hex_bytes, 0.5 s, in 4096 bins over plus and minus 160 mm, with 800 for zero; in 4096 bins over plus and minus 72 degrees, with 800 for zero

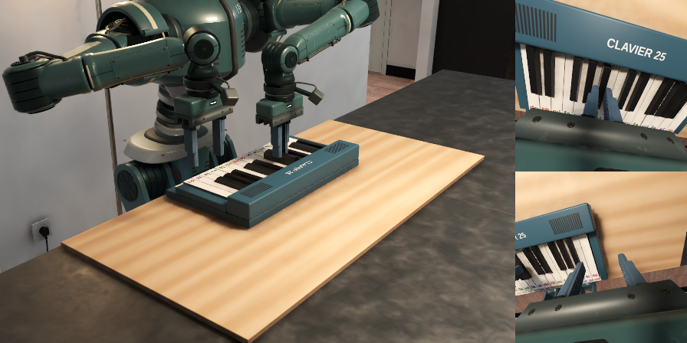R -101 444 1116, 0 100 0, -63 0 -78, 60. L 47 510 1303, 1 100 -1, -63 0 -78, 11. Base. Camera 587, 0 40 92, 100 1 0

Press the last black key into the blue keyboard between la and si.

80080080080080080073B8028018897FF7D6800FFF800800800
